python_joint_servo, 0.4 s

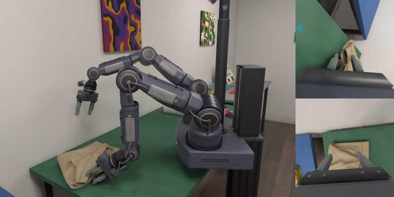R joints -15 58 0 53 -17 57 -132, 683 -53 1041, 28 15 -95, -44 -86 -26, 80. L joints 0 63 -17 114 -4 -54 -95, 554 234 838, 82 1 -58, 58 1 82, 41. Torso joints 587. Base. Camera 210 1107 1416, 10 -97 -24, -100 -10 -2
right.servo_j([-0.262, 1.005, -0.005, 0.929, -0.299, 0.997, -2.300])
right.gripper.move(0.080)
left.servo_j([0.005, 1.108, -0.301, 1.993, -0.069, -0.941, -1.665])
left.gripper.move(0.041)
torso.move(0.587)
base.move(0.000, 0.000, 0.000)

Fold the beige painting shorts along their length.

left.servo_j([-0.002, 1.089, -0.303, 2.000, -0.069, -0.927, -1.665])
